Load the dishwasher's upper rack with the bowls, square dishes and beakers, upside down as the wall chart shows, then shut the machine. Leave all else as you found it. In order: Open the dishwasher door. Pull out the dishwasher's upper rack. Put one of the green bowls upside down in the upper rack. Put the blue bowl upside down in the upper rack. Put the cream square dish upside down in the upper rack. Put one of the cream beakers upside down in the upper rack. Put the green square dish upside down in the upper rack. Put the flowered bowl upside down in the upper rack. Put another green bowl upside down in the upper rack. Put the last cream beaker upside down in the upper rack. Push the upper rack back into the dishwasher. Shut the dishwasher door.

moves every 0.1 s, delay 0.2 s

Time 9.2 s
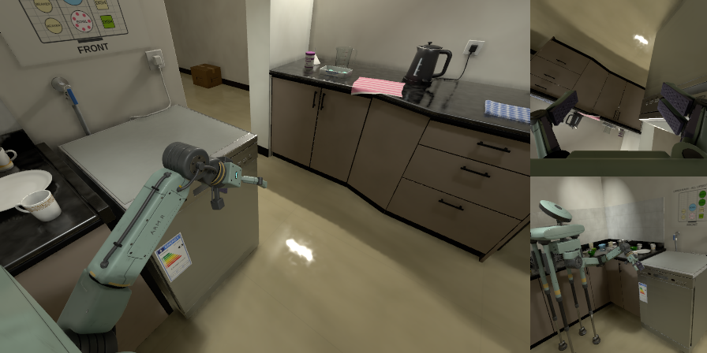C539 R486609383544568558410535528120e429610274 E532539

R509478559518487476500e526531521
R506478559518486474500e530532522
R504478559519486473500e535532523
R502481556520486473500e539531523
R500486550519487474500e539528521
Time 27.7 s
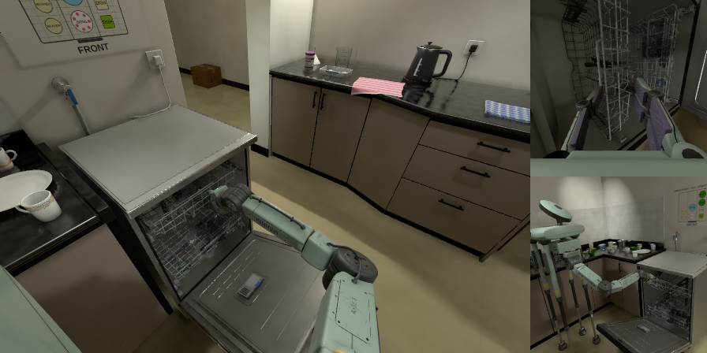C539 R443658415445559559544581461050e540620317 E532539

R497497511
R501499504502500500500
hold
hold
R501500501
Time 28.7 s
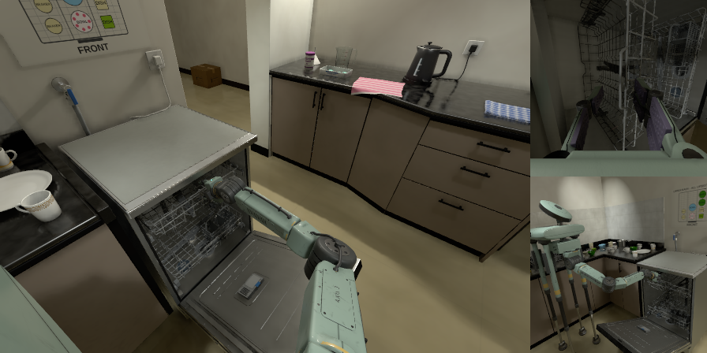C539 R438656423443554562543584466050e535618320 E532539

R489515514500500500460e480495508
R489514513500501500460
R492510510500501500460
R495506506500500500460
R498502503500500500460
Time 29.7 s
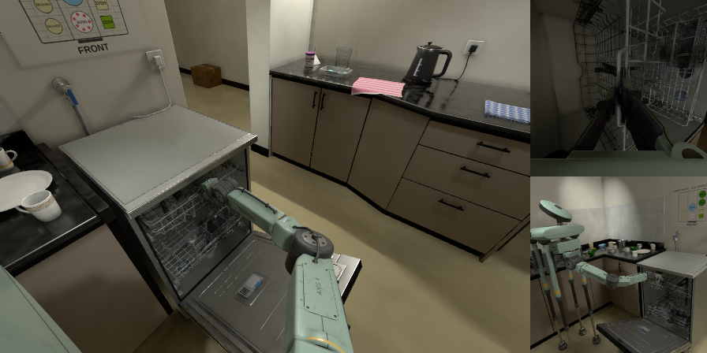C539 R432663430443554562542584466006e524617323 E532539

R517502486
R526502479
R535502473
R541502468
R544502465
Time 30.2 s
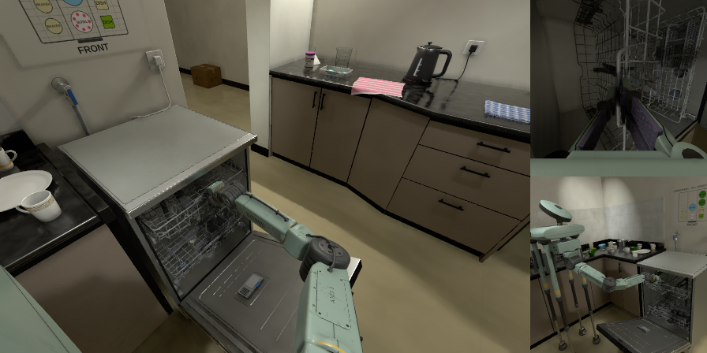C539 R442663422443553563542584466005e537622317 E532539

R545502465e546508467
R546502465
R546502464
R545502465
R545502465
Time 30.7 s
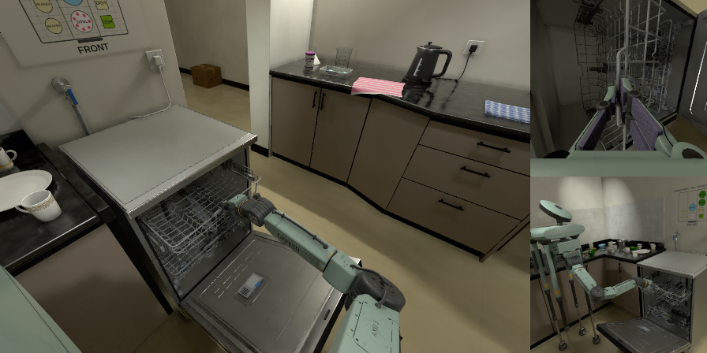C539 R466663404443553563542584467005e561628298 E532539

R546502464
R546502465
R545502465
R546502465
R546502465
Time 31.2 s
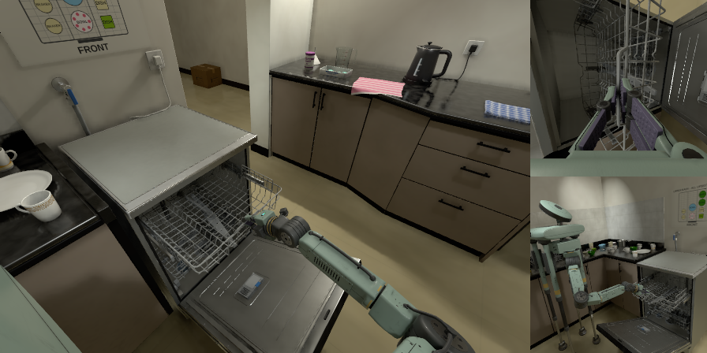C539 R489663385443553563542585467005e579625275 E532539

R546502465
R544502467
R542502468
R535502473
R527502480
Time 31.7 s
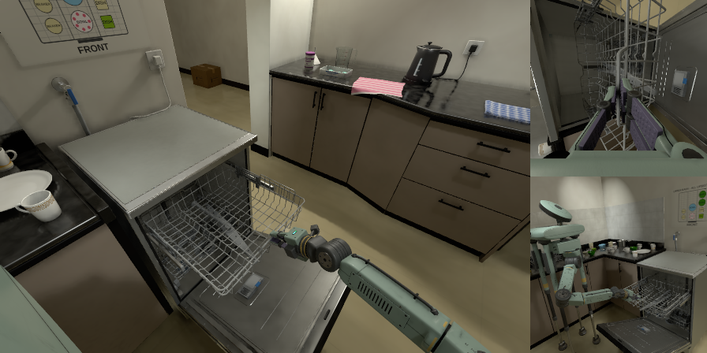C539 R512663367442553562542585467005e592611253 E532539

R520502486
R514502490e502494487
R508502494
R504502498
hold
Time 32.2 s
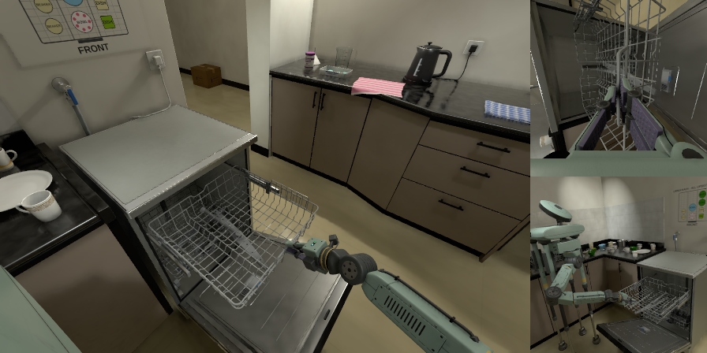C539 R521663360442553562542584466005e594607243 E532539

hold
R502502499500501499539
hold
hold
hold
hold
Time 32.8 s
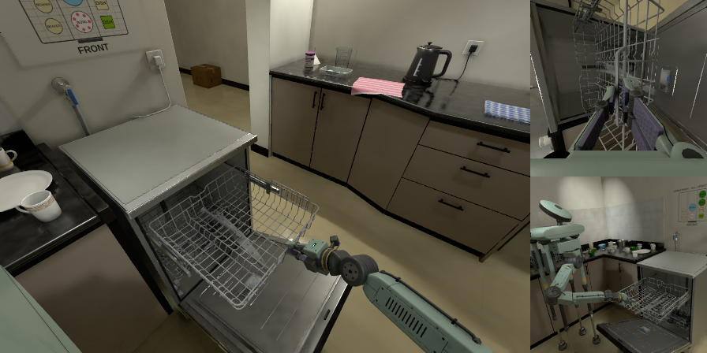C539 R521664360443554562542584466020e594607243 E532539

hold
hold
hold
hold
hold
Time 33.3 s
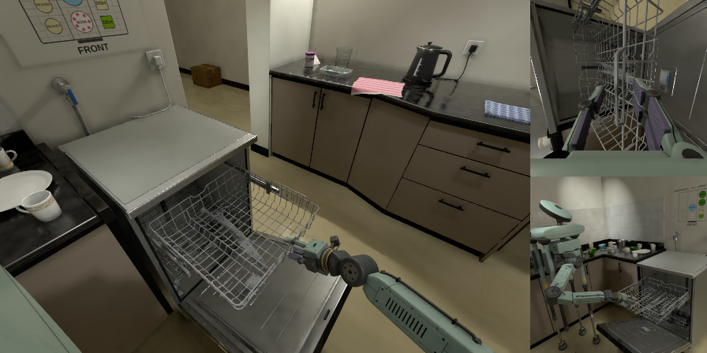C539 R521664360443554563542584466045e594607243 E532539

hold
R501500500
R503497497
R507493492
R512488488500500499500
R516483486501500498500
R519476489502500494540e505477482
R520471496503500489540e508464492
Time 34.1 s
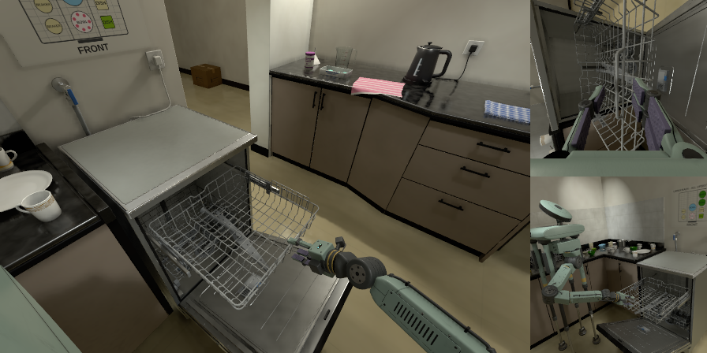C539 R527658355445555563544583467045e594604236 E532539

R521466507504500484540e509453506
R521462517505500479540e507453516
R520458524506500474540e505460520
R520458525507501473536e502467520
R522455526507501472500
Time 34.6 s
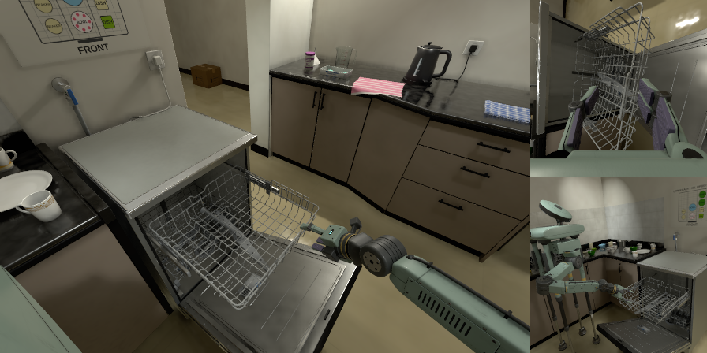C539 R538638361467565568572564473077e598583239 E532539

R523456526506501472500
R523455526506501472500
R524457525506501473500
R524458524506501474500
R521462521505501476500
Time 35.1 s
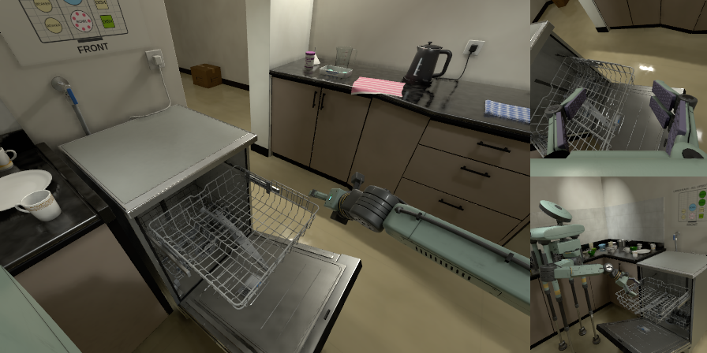C539 R551614375502565576594524477100e596562251 E532539

R516470516503501481500
R512480511502501487500
R507489506502501492500
R503495503
hold
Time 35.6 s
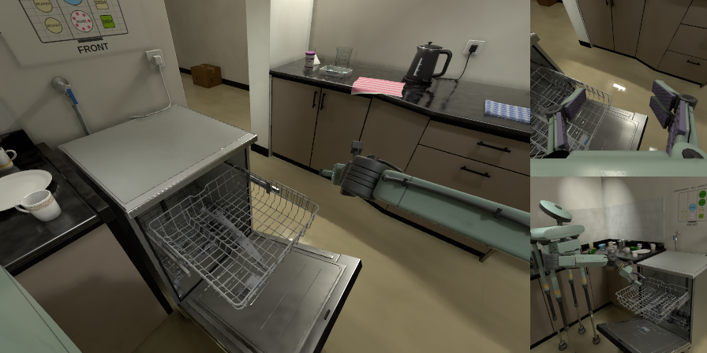C539 R557602381519559579597500476100e592550257 E532539

R500500500
hold
B501501504
B501502516
B501504532
B500507548
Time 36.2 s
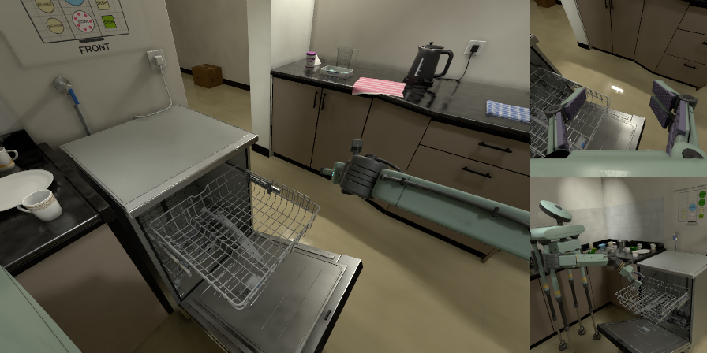C539 R557602381519559579597500476100e592550257 E532539

B500509559
B501509565
B501509566
B501509563
B501508555
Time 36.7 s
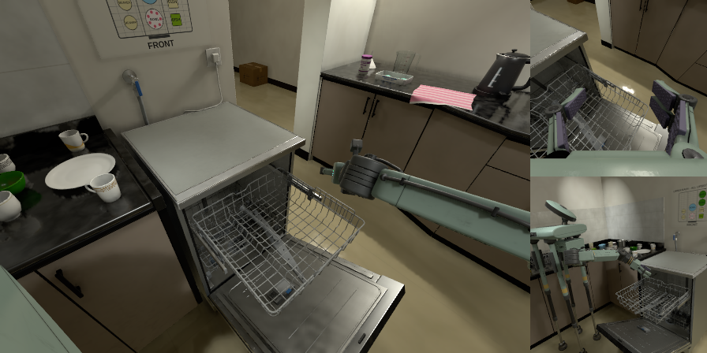C539 R557602381519559579597500476100e592550257 E532539

B501506542
B500504528
B500501512
B500501511
B502503523
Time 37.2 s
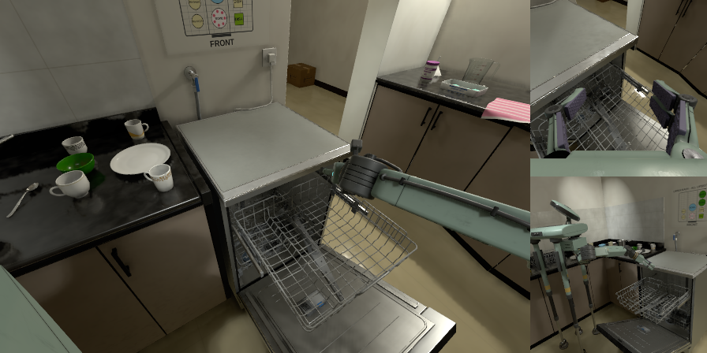C539 R557602381520559579597500476100e593550257 E532539

B503505541
B504507555
B504508563
B504509566
B504509566
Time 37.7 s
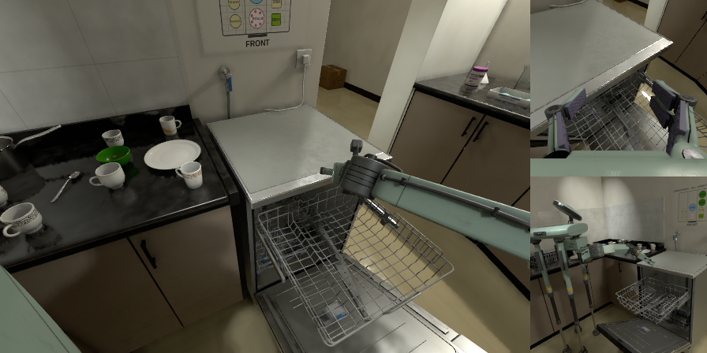C539 R557602381519559579597500476100e592550257 E532539

B504508560
B503506548
B502504533
B501502517
hold
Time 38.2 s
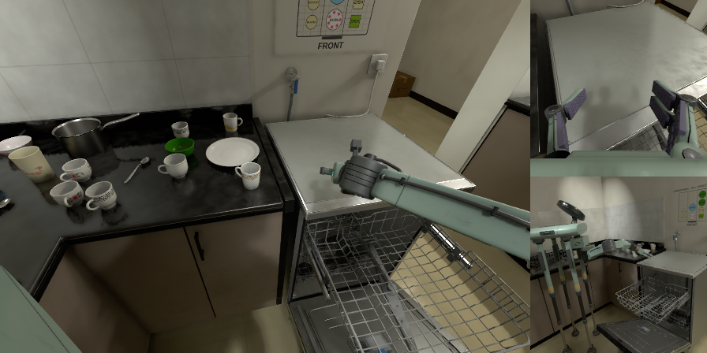C539 R557602381520559579597500476100e593550257 E532539

hold
hold
hold
hold
E512489
E538467
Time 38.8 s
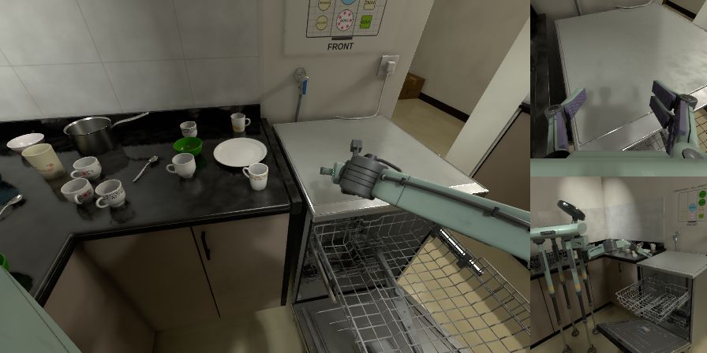C539 R557602381519559579597500476100e592550257 E532539

E568442
E585428
E580432
E554454
hold
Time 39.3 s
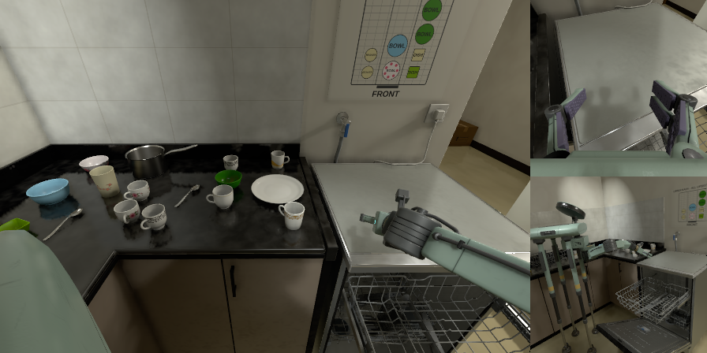C526 R596608358539559571587500451100e597555230 E547526

hold
hold
hold
hold
hold
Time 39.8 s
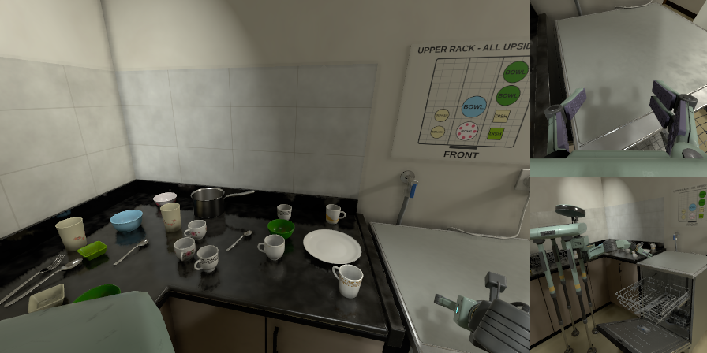C519 R613611343549559565580500439100e596558215 E555519

E498501
E481516
E453540
E426564
E415573
E426563
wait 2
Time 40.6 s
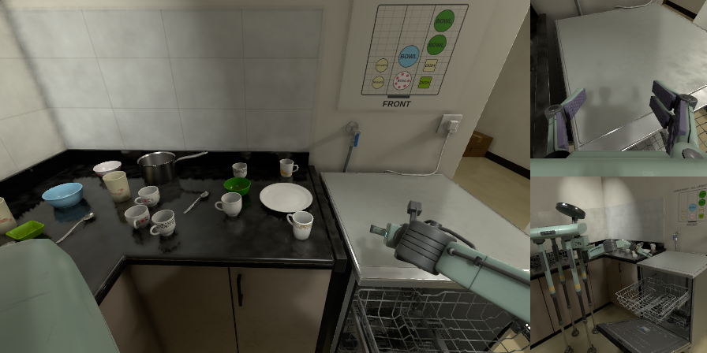C536 R569604376525559577595500469100e594552249 E536535

hold
hold
hold
hold
hold
R493499499500499500520
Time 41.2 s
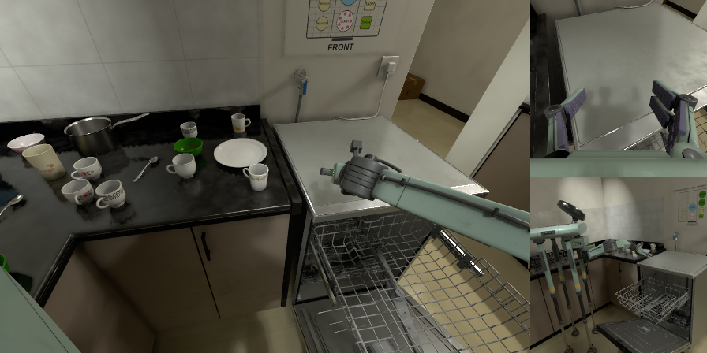C539 R557602381519559579597500476100e592550257 E532539

R484499497500497500500
R470498495501494500500
R459497494501492500500
R449496493501490500500
R445496492501489500500
R442496493502488500500
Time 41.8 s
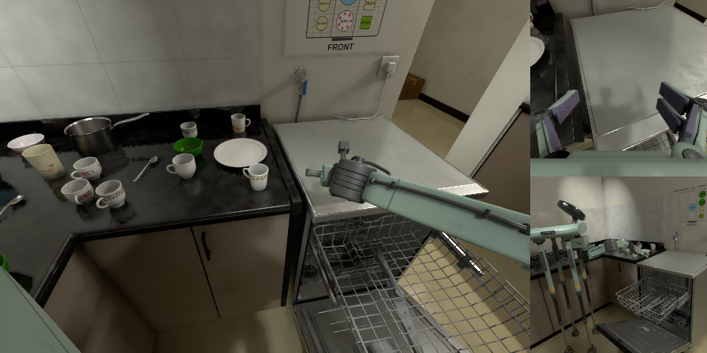C539 R540601378510558581599500487120e591550261 E532539

R443496494502487500500
R442497495502486500500
R442497496502486500500
R442497496501486501500
R441497495501486501500
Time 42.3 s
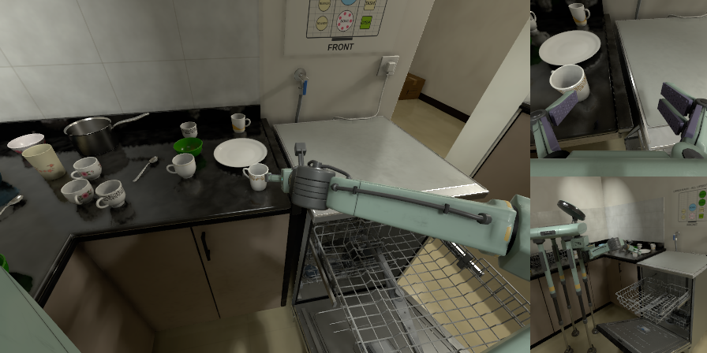C539 R512599376493555583600500508120e588550274 E532539

R441497494502486501500
R442498493502486501500
R444498490502487501500
R443498488502486501500
R443499485502486501500
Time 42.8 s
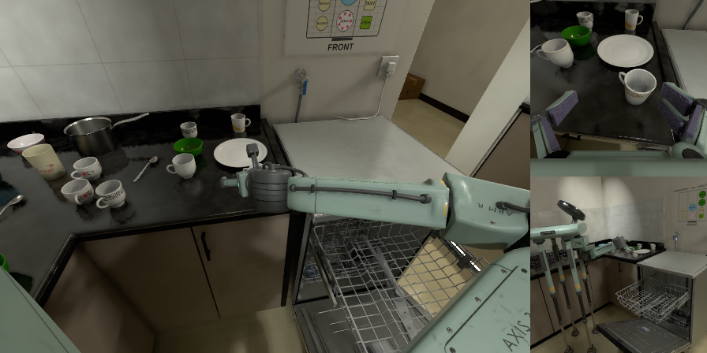C539 R481598373472552580594500533120e579551290 E532539

R444500483501486501500
R445500480501486501500
R446499478502487501500
R447499474502487501500
R448500472501487501500
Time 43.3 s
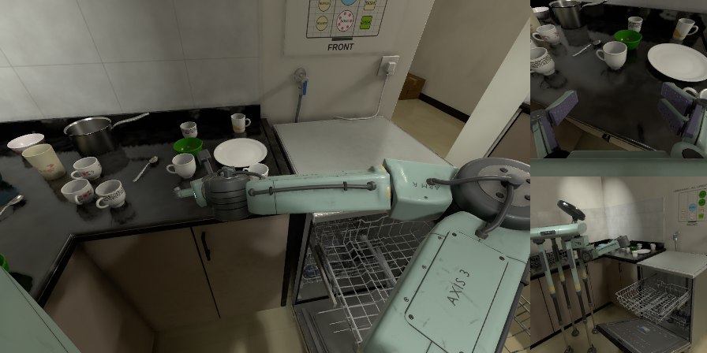C539 R451597364452550572583500555120e567553306 E532539

R449500470501486502500
R451500469501486502500
R453500466501487501500
R454500464501487501500
R455500464501487502500
